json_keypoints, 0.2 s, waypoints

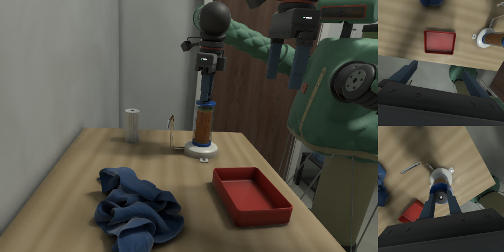R 634 328 184, 1 0 -100, -39 -92 0, 29. L 516 563 280, 0 0 -100, 0 -100 0, 110. Base. Camera 728 1070 339, -7 -94 -32, -100 4 8
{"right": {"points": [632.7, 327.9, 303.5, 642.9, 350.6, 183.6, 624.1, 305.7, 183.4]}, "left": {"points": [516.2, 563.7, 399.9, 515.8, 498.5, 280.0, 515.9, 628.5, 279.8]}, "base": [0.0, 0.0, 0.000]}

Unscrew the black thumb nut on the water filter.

{"right": {"points": [631.9, 327.5, 302.8, 627.6, 337.3, 182.8, 636.9, 318.9, 182.8]}, "left": {"points": [515.9, 562.9, 400.6, 515.8, 497.8, 280.7, 515.8, 627.8, 280.6]}, "base": [0.2, 0.2, -0.001]}
